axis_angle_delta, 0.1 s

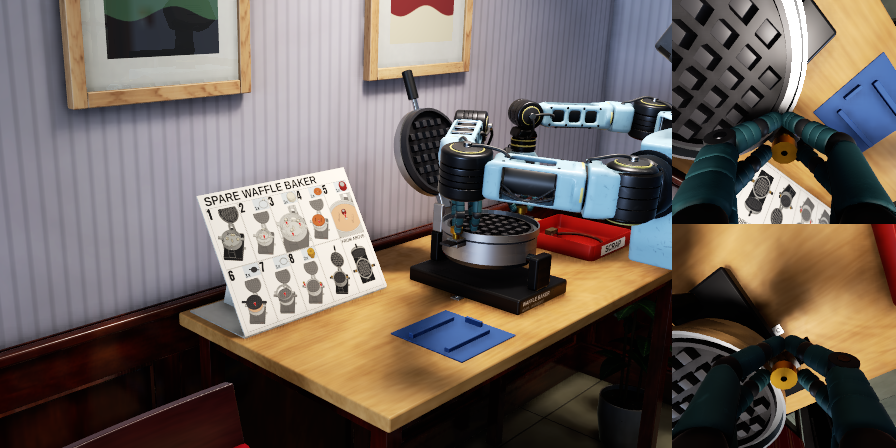R 513 -143 174, 0 1 -100, -52 -85 -1, 0, tips 18 -6 131, 19 7 132, -19 21 131, -19 -21 131. L 488 110 176, 0 0 -100, -69 73 0, 0, tips 19 4 130, 19 -9 130, -19 -19 131, -19 20 131. Base. Camera -490 1503 664, 68 -68 -28, -71 -71 1

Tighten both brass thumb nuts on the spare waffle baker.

right position: -0.3 -0.4 0.0; rotation: 0.00 0.00 -1.00 13.8; thumb: 0.0 0.4 -0.2; index: 0.0 -0.6 -0.3; middle: 0.0 -0.5 -0.1; ring: 0.0 0.6 -0.2
left position: 0.0 0.0 0.0; rotation: 0.19 -0.18 -0.97 0.1; thumb: 0.0 -0.3 -0.1; index: 0.0 0.4 -0.2; middle: 0.0 0.4 -0.1; ring: 0.0 -0.5 -0.1
